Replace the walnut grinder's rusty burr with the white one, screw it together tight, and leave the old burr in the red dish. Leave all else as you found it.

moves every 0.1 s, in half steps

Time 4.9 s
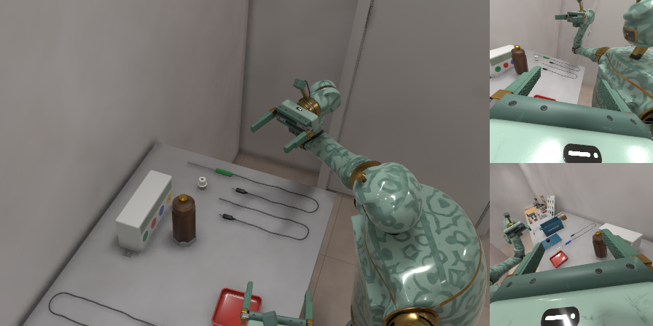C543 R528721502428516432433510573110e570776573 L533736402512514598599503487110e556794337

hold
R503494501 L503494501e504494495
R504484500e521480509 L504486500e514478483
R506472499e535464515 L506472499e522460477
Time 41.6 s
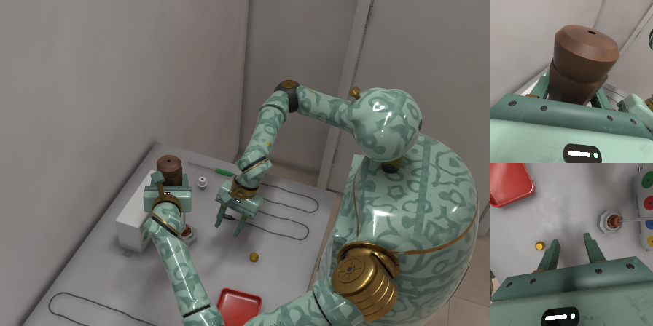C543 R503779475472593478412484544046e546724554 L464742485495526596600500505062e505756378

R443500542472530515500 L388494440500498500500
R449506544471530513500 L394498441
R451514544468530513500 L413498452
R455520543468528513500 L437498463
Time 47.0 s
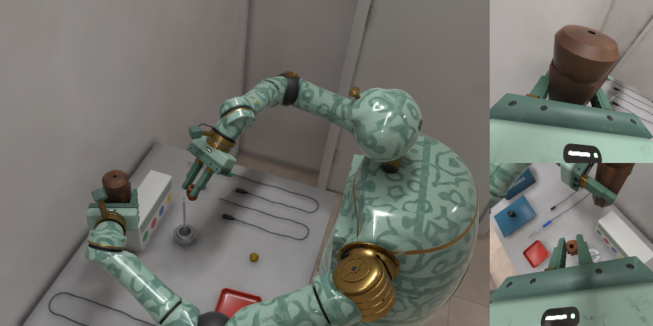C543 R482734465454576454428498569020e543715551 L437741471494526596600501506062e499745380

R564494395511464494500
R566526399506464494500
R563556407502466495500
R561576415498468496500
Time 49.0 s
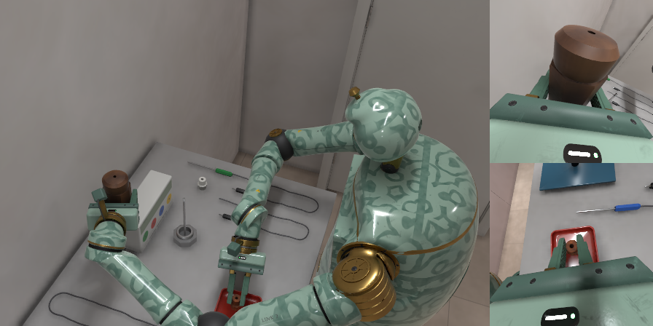C543 R512787422489571431401501516020e541748529 L437741471494526596600500506062e499746380

R507542496
R505534497
R504520498
R502510499
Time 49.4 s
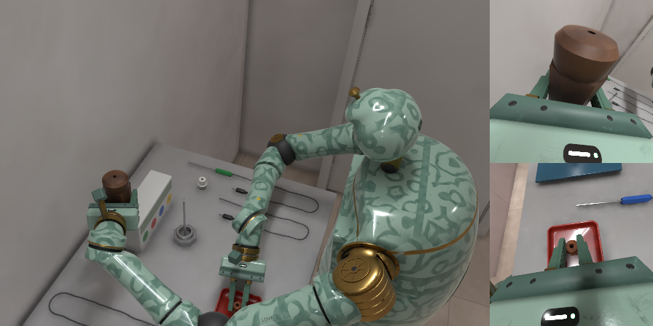C543 R513793422489571430401501516020e543752528 L437741471494526596600500506062e499746380

R500504500500500500526
hold
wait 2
R503500501
hold
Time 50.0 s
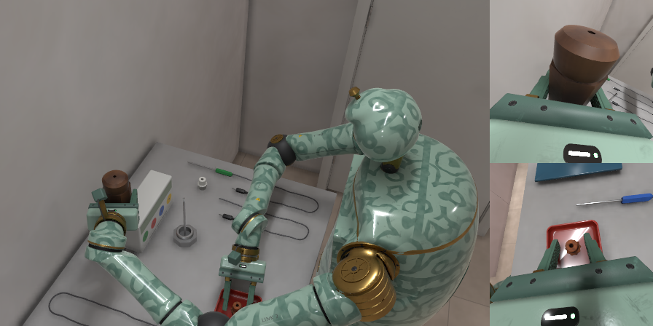C543 R513794422489571431401501516046e543752528 L437741471494526596600500506062e499746380

hold
hold
R503482514
R505468534502502499500
R498462560510514497500
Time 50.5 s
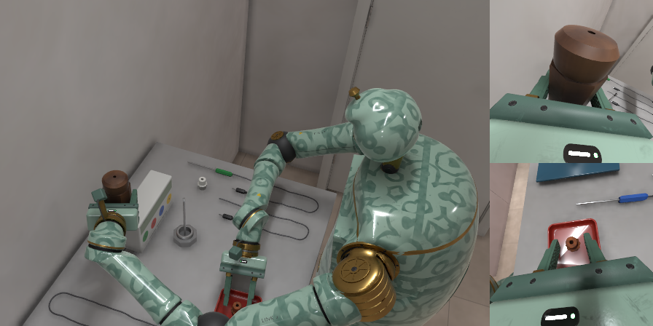C543 R513791425489571431401501517046e543751532 L437741471494526596600500506062e499746380

R488468584520526494500
R475480606527534495500
R468492622531538495500
R465496630531538495500
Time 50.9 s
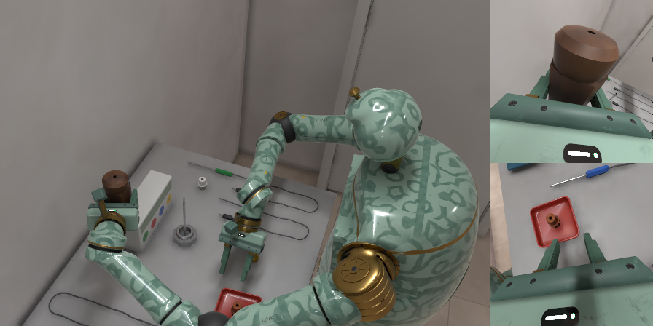C543 R509786446478582448408500538046e544741543 L437741471494526596600500506062e499746380

R467496633528538496500
R470496634523538501500
R474496637520538503500
R477496635512538505500
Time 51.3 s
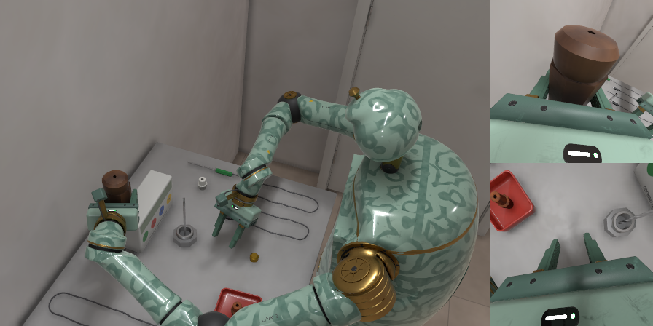C543 R502785474467589470421492561046e550733556 L437741471494526596600500506062e499746380

R479496634506536508500
R483494634499534512500
R487492632493534513500
R489490631487534514500
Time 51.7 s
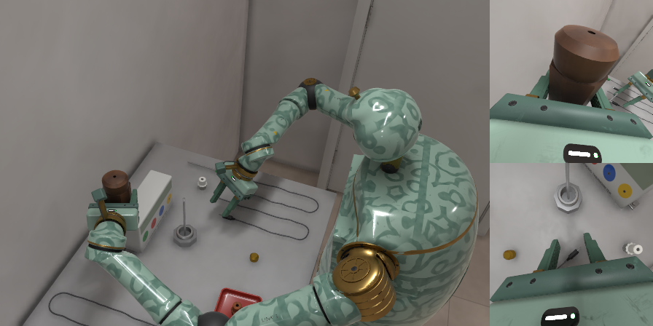C543 R498784502454586479440487579046e567731571 L437741471494526596600500506062e499746380

R490490628483532516500
R490492626480532518500
R490496617475532518500
R489502590477528517500
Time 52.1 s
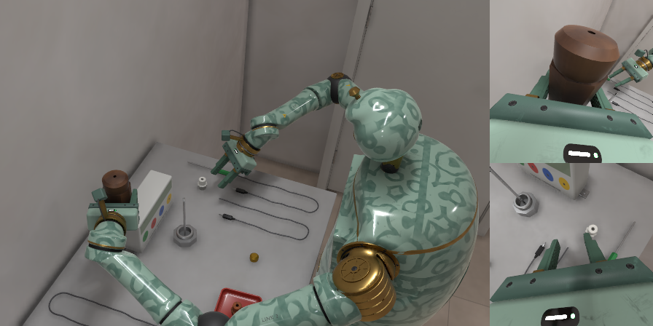C543 R496783528440577480461494592046e588732580 L437741471494526596600501506062e499746380

R487506559483524514500e539502509
R489506526490516507500
R493502508
R497500499
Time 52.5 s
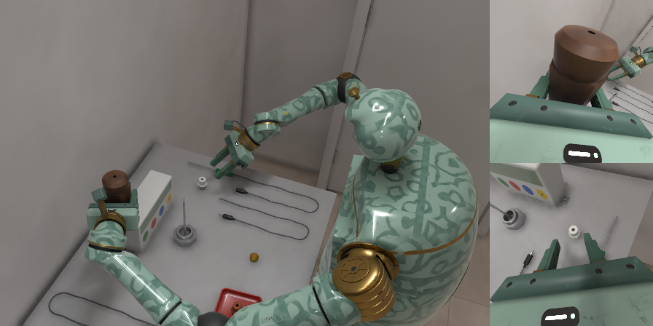C543 R494784536433572481473500596046e593733581 L437741471494526596600500506062e499746380

R499500498501500502500
R502500499
hold
hold
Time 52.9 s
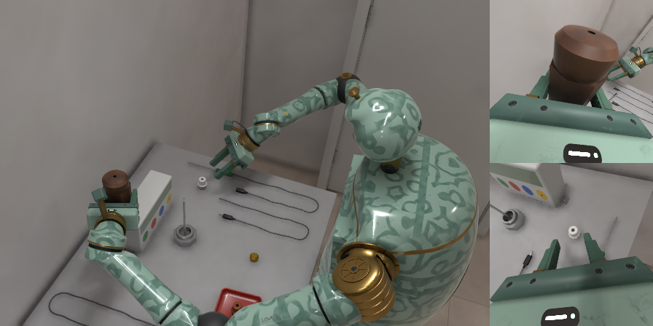C543 R494784536432571481473500596046e593733581 L437741471494526596600501506062e499746380

R486512496
R472524495
R460534494
R458538493
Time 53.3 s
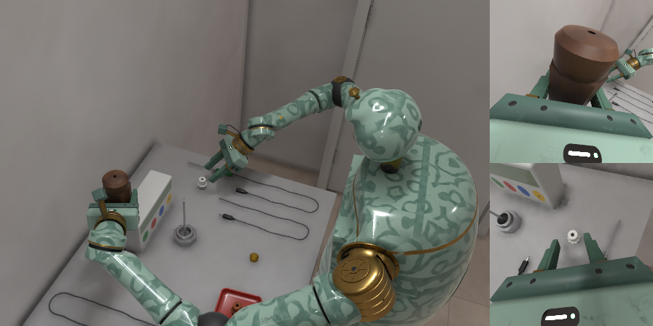C543 R489789535432571481473500596046e589736579 L437741471494526596600500506062e499746380

R464534492
R474524494
R486512496498502501500
hold
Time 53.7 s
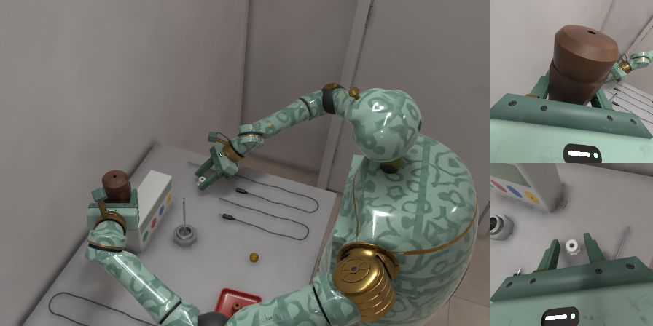C543 R483794533432571481473500596046e583740576 L437741471494526596600500506062e499746380

R500500500
hold
hold
R502498499500500500460
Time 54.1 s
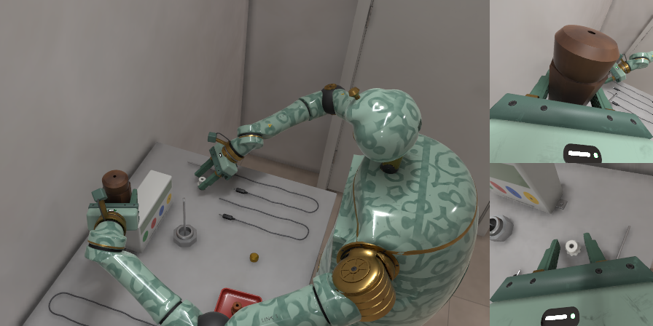C543 R482795534432571481473500596046e583740576 L437741471494526596600500506062e499746380

R502498499500500500460
R502498499501500502465
hold
hold
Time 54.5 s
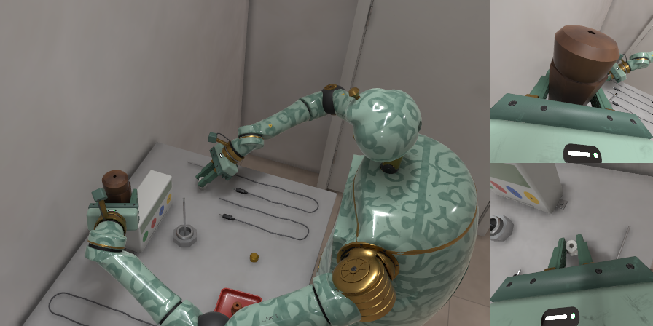C543 R483795533432571481474500596020e583740576 L437741471494526596600500506062e499746380

hold
R502476499500498500500
R503450496
R507422480501492497500
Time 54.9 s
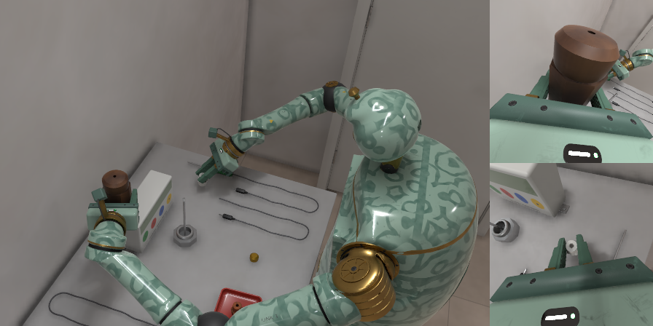C543 R483788533432571481472500596020e583738576 L437741471494526596600500506062e499746380

R515406456501486497500
R518402429501482497500e480456504
R520406407499480498500e467460497
R516410394499478498500e449464486
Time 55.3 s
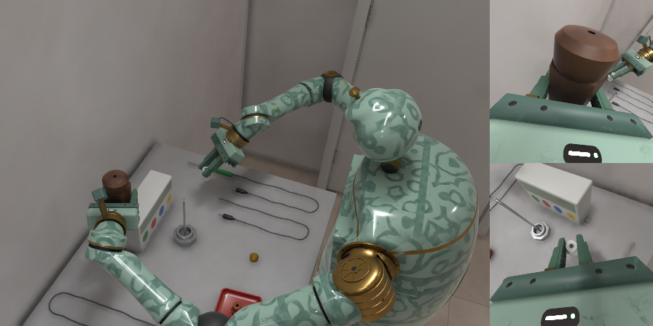C543 R486768517436572472460500592020e580730577 L437741471494526596600500506062e499746380

R508414389500478500500
R497418388500476500500
R487426396500478500500
R477444415498480501500
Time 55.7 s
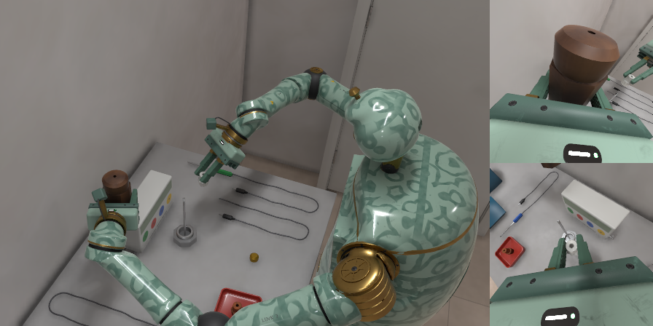C543 R485752495442572463446500584020e565723571 L437741471494526596600500506062e499746380

R474462439498486501500
R480480467499492503500
R491492487499496503500
hold
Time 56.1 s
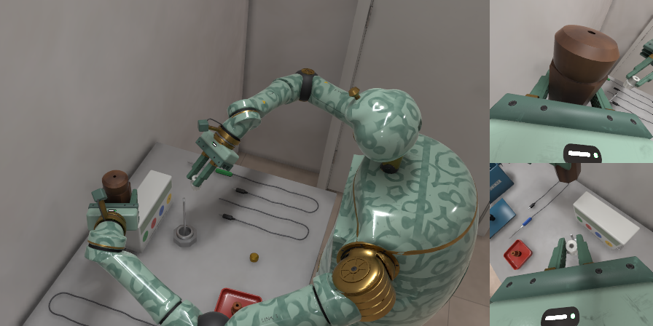C543 R481749489443571459441500581020e558721566 L437741471494526596600500506062e499746380

hold
hold
hold
R485502485
R470504473
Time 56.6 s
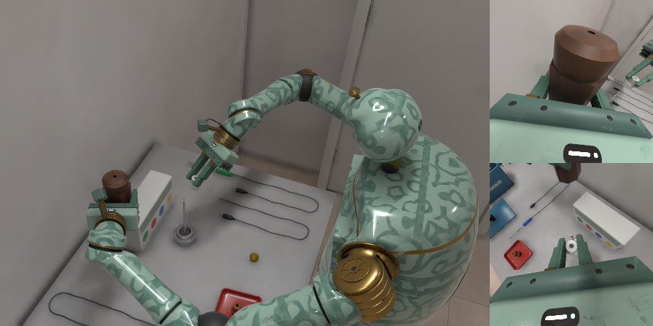C543 R480749488443571459441500581020e557722565 L437741471494526596600501506062e499746380

R464508467
R469512471
R482516483
R494516494
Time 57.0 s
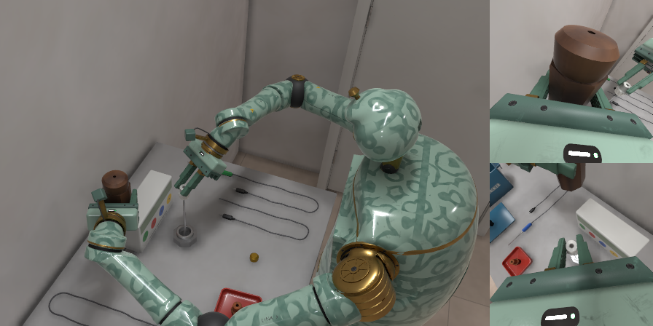C543 R473752482443571459441500581020e551723560 L437741471494526596600500506062e499746380

R503510501
hold
hold
hold
